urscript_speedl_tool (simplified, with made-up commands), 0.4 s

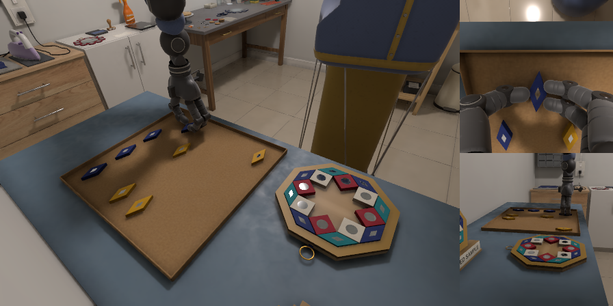R -154 447 683, -1 100 1, 75 1 -66, 20, tips 0 -22 158, 15 20 159, -15 22 159. Camera 461, -3 64 77, 100 5 0

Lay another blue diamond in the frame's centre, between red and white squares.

speedl(in_tool([-0.005, 0.057, -0.038, 0.00, 0.00, -0.04]), a=5)
rq_move(245)
set_thumb([0.000, -0.005, 0.004])
set_index([0.000, 0.002, 0.002])
set_middle([0.000, 0.002, 0.003])
